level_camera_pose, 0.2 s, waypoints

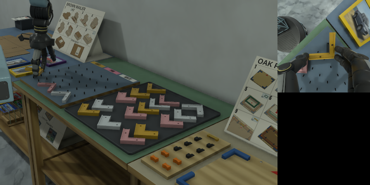R -467 620 1709, -11 99 -3, 8 4 100, 81, tips 0 -59 177, 30 42 179, 0 45 180, -30 126 155. Base. Camera 693, 0 40 92, 100 -1 0
R383655677489599497508504600081t500500500i500500500m500500500r500500500 B500500500

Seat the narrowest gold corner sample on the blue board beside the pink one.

R383655676498600506515495599066t500510500i500492499m500495500
